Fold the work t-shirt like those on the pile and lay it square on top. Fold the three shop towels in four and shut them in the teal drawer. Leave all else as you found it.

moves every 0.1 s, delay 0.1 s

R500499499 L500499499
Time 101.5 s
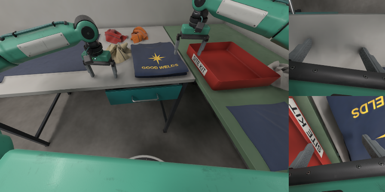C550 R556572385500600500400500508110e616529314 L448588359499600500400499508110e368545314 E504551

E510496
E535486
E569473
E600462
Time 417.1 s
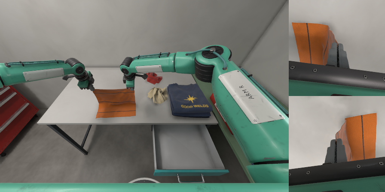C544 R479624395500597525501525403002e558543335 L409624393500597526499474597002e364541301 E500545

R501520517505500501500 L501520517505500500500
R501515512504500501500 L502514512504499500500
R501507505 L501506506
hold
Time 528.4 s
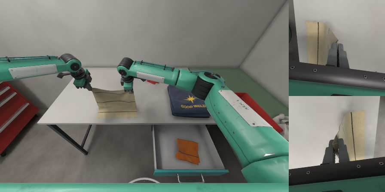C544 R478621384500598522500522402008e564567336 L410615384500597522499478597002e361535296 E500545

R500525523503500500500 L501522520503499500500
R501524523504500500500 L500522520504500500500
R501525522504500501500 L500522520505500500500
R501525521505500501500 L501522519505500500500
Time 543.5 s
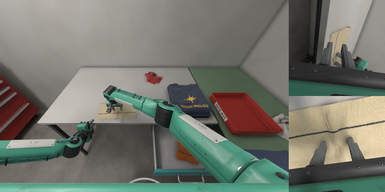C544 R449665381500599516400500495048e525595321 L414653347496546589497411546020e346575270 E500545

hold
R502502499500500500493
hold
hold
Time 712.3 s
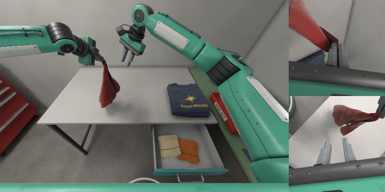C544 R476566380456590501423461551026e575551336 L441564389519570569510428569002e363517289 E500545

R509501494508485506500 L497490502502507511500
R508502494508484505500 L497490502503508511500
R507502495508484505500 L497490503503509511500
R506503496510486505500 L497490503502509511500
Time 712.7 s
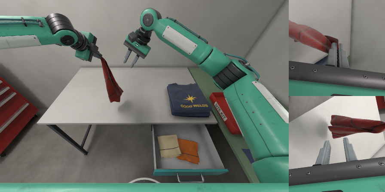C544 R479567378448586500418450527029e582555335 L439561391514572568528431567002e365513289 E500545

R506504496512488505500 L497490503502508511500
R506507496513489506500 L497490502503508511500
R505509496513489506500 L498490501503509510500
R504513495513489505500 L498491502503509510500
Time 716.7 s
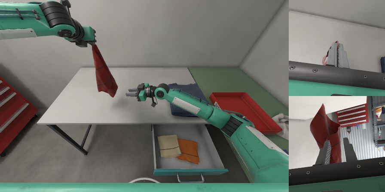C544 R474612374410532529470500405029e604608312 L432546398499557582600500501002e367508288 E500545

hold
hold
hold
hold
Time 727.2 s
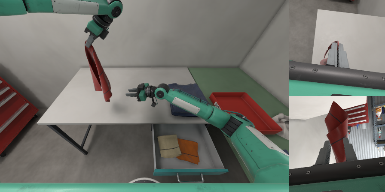C544 R474612374410532529470500405029e604608312 L429546388431572506508500600002e409498312 E500545

L500499496501493497500
L501499495501489496500e506503505
L501499495501487495500e507504505
L502499494501486495500e506506506
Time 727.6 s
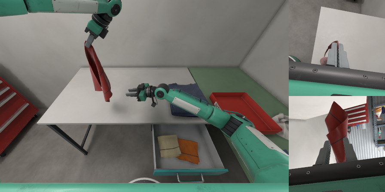C544 R474612374410532529470500405029e604608312 L429546387433574500499499600002e410498313 E500545

L502499493501485494500e504507506
L502499493501485494500
L502499493501485494500
L502499494501485494500e504504505
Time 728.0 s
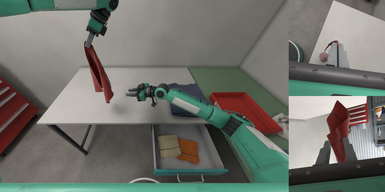C544 R474612374410532529470500405029e604608312 L430546385441580488478498597002e410500314 E500545

L502499494501485495500e506500503
L502499493501485495500e505500502
L503499493502485495500e502501501
L502499494503485495500e499502501
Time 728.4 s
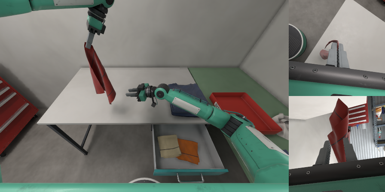C544 R474612374410532529470500405029e604608312 L431546383452584477457499590002e411500314 E500545

L502499494504484495500e497503501
L502499494504484496500
L502498494504485496500
L503498494504485496500
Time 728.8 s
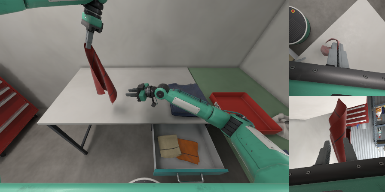C544 R474612374410532529470500405029e604608312 L432546381463589472437498578002e409500313 E500545

L503499493504485495500
L502500493503485495500
L502499494503486496500e494500497
L502499495503489497500
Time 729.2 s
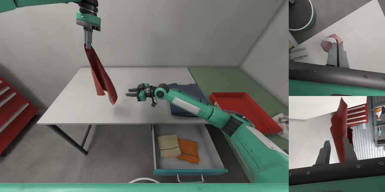C544 R474612374410532529470500405029e604608312 L433546379476592471422499562002e404500312 E500545

L502499496502492498500
L501499497501495499500
hold
hold
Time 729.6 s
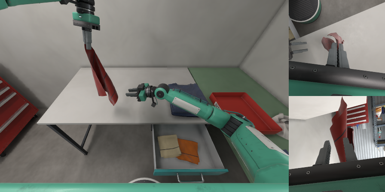C544 R474612374410532529470500405029e604608312 L434546378482594471414500552002e402499310 E500545

hold
hold
hold
hold
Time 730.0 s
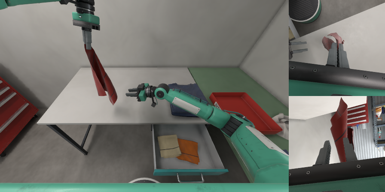C544 R474612374410532529470500405029e604608312 L434546378482594471414500552002e402499310 E500545

hold
hold
hold
hold
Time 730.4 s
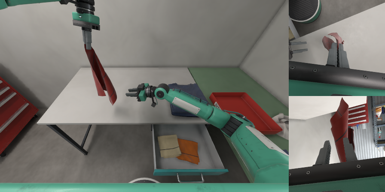C544 R474612374410532529470500405029e604608312 L434546378482594471414500552002e402499310 E500545

hold
hold
hold
hold
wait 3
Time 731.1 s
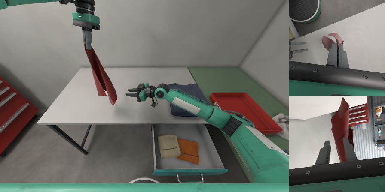C544 R474612374410532529470500405029e604608312 L434546378482594471414500552002e402499310 E500545

hold
hold
hold
hold
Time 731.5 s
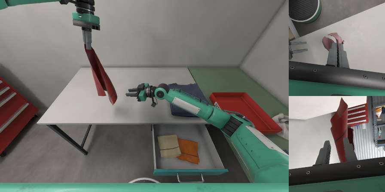C544 R474612374410532529470500405029e604608312 L434546378482594471414500552002e402499310 E500545

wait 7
R491495491501498503500
R482492484501497505496
R476492482502497507500
R473493484502496507494
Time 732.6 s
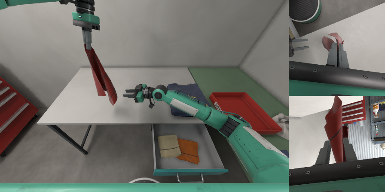C544 R469610370407527526472500404025e602609312 L433546378482594471414500552002e402499310 E500545

R470494488502496507500
R470497493502497506500
R471499496501498505500 L501499499
R473499499501498504500
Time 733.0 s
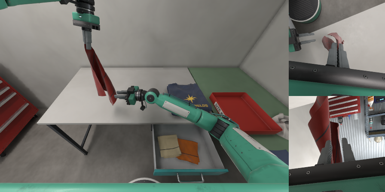C544 R457609366404517522477500403023e593614313 L434546378482594471414500552002e402499310 E500545

R484499499
R495499499
hold
hold
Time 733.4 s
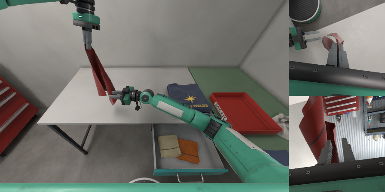C544 R451609366403514521479500402023e586616314 L434546378482594471414500552002e402499310 E500545

hold
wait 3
R497500499
R492501500
R487502500e487500504
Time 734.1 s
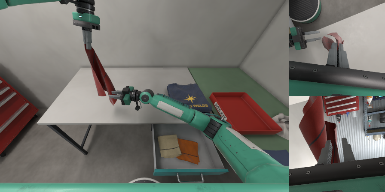C544 R450609366403514521479500402023e585616314 L434546378482594471414500552002e402499310 E500545

R484503501e485499504
R482504502e481500504
R481504503e480501503
R483503503e481501503
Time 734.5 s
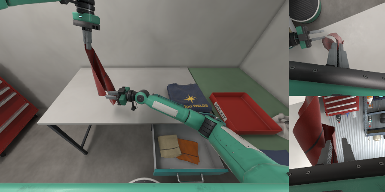C544 R443611367403514521479500402023e579616315 L434546378482594471414500552002e402499310 E500545

R485501503e483500503
R489500501e487500502
R493500500e491500501
Re495500500
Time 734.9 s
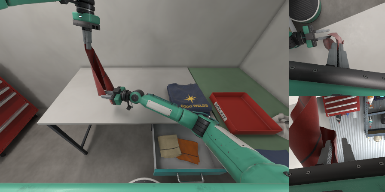C544 R437612369403514521479500402023e573615317 L434546378482594471414500552002e402499310 E500545

R500499499
R501498499500500501500
hold
R501499498
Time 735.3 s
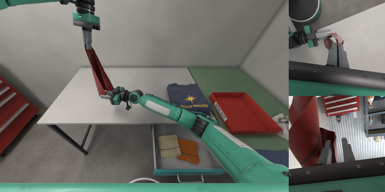C544 R436613369403514521479500402023e571616317 L434546378482594471414500552002e402499310 E500545

hold
hold
hold
hold
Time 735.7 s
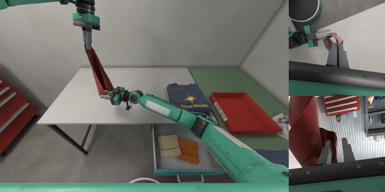C544 R436613369403514521479500402023e571616316 L434546378482594471414500552002e402499310 E500545

hold
hold
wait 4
R501498499500500500490
hold
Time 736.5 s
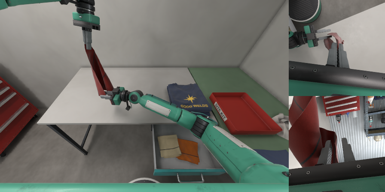C544 R436613369403514521479500402023e571616316 L434546378482594471414500552002e402499310 E500545

hold
hold
R500499498500500500487
hold
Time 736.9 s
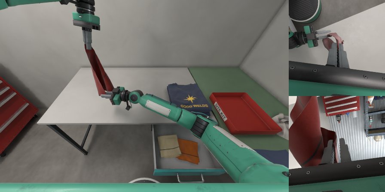C544 R436613369403514521479500402013e571616316 L434546378482594471414500552002e402499310 E500545

hold
hold
hold
hold
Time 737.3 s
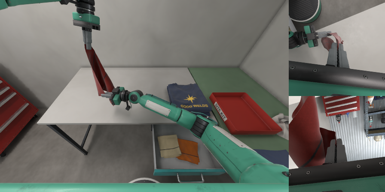C544 R436613369403514521479500402002e571616316 L434546378482594471414500552002e402499310 E500545

hold
hold
hold
hold
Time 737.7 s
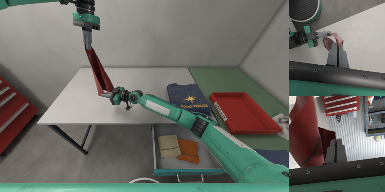C544 R436613369403514521479500402002e571616316 L434546378482594471414500552002e402499310 E500545

R504498498500500499500 L500499498501497500500
R506497498500500497500 L499498498501494500500
R508497497500500496500 L498498497500491500500
R509497497500500495500 L498498497500489500500
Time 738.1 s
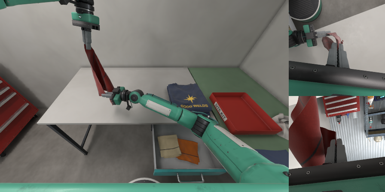C544 R437612369403516521479500402002e573615317 L433546378483594471412500548002e401499310 E500545

R510496497500500495500 L498499497500486500500
R511495497500499494500 L497499496501485500500e498500499
R514495497500499493500 L496499496501484499500e497500498
R515494496501500493500 L496498495501484499500
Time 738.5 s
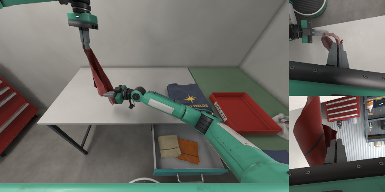C544 R441611369405523520479501402002e577611319 L432546377489594468405499531002e400499309 E500545

R516494496500500492500 L496499495501483500500
R516494497500499491500 L496500495500484500500
R516493496500499490500 L496500496498485499500
R516493497500499491500 L496501496497485499500e492512505
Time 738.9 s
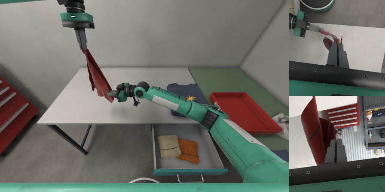C544 R447609368408534520480504402002e582605322 L430546375498595468400500507002e396499307 E500545

R516493496500499491500 L496502495496485499500
R516493497500499491500 L495502495495485498500
R516492496500499490500e509478508 L496502495494485498500
R516493497500500490500 L497503494495485498500e492512504
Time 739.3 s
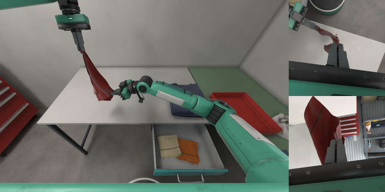C544 R454606367414547519482507402002e587598324 L427547374508592463401502485002e392503307 E500545

R516492497500500491500 L497504494495485498500e488515503
R515492497500499491500 L497504494495485498500e489514503
R515492497500499491500 L497505495494485498500
R516493497500499490500 L498505495495485498500
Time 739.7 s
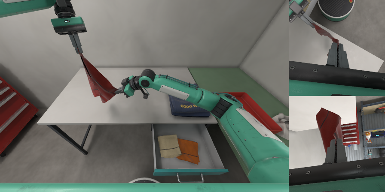C544 R460603366421558518483509402002e590590327 L425549372519589459407503463002e386507306 E500545

R516493497500499490500 L498506495495485498500e487515500
R514492497500499491500 L498506494495485498500e486516500
R513492497500500491500 L497507495495485498500
R514492497500500491500 L498507495495485497500
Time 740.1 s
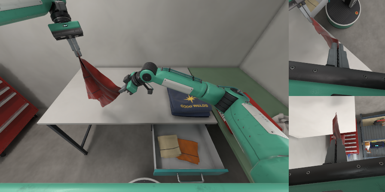C544 R467601365430569517486511402002e592582329 L424552371531585457418501443002e380512305 E500545

R514492497500499491500 L499507494495486495500e484518496
R514493497500499490500 L499508494495487493500e483521497
R513493497500499490500 L499509495494487492500e484519495
R513493498500499491500 L499509495494487491500e484520494
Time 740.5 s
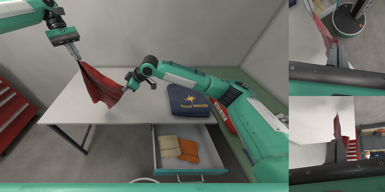C544 R472597365440578517488512401002e592574330 L423556369545579459431502428002e373518302 E500545

R513493498500499491500 L500510494495488492500e482524493
R513493497500500490500 L501510494495488492500e483523492
R512492497500500490500 L501510494495487492500e483522490
R512493497500499491500 L500511494495487491500e483525490
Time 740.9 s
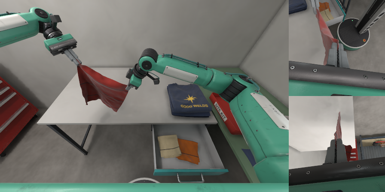C544 R477595364451586516491513401002e592567332 L423561367562569462446503416002e365527298 E500545

R512493498500499491500 L501511495495488491500e484527489
R512493498500500491500 L501512495495488491500e485527489
R512493498500500491500 L502512495495487491500e485526487
R511493497500499490500 L502513494495487491500e485526484
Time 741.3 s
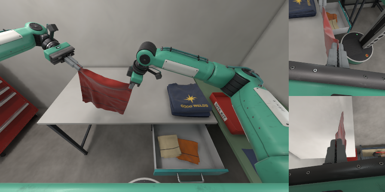C544 R482592363463592516493514401002e591560333 L423566365576557470462502407002e357538291 E500545

R511493497500499490500 L502514494496490489500e488528487
R510494497500499491500 L502513494498492487500e490529489
R510493499500499491500 L503514495498492486500e491527488
R509493498500500491500 L503514495498493486500e492525488
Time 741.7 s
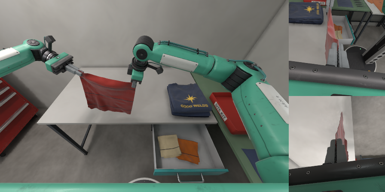C544 R486590363476596515496515401002e588554334 L423572364588542480477501403002e351550284 E500545

R509494497500500491500 L504513495498493486500e495529489
R508494498500499492500 L504511495499493487500e496535490
R506494499500499494500 L504510495499494487500e498540489
R505495498500500494500 L503509495498494487500e500544488
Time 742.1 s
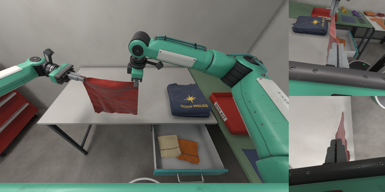C544 R490587362488598515499515401002e585549334 L424579362597523488488502401002e348562278 E500545

R505496498500500495500 L503508496498494488500e502542488
R505496498500499495500 L502508497498494488500e504540489
R505496498500499496500 L502507497499495490500e504532490
R504497498500500496500 L503506497499496492500e505527492
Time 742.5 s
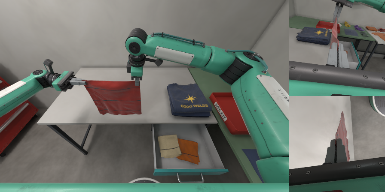C544 R491586362496599514500514401002e583546334 L425583361600505496496501400002e348579272 E500545

L503503497499497495500e504518496
hold
L501499499
hold
